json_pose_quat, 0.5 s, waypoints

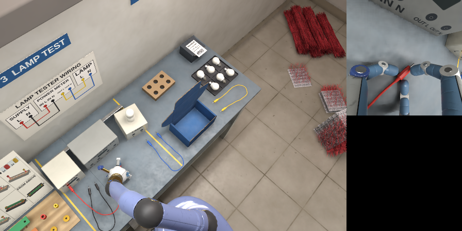R 512 174 8, 50 -28 -82, -9 -96 28, 26, tips 0 -21 132, 18 10 132, -18 11 132. Base. Camera 92 230 1437, 33 -29 -90, -54 -84 7
{"arm": {"position": [0.512, 0.174, 0.008], "rotation": [0.148, 0.954, -0.006, 0.262], "gripper": 0.026, "thumb": [0.000, -0.021, 0.132], "index": [0.018, 0.010, 0.132], "middle": [-0.018, 0.011, 0.132]}, "base": [0.000, 0.000, 0.000]}

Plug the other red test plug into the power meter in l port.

{"arm": {"position": [0.514, 0.173, 0.004], "rotation": [0.149, 0.953, -0.005, 0.262], "gripper": 0.014, "thumb": [0.000, -0.013, 0.132], "index": [0.011, 0.006, 0.132], "middle": [-0.012, 0.007, 0.132]}}
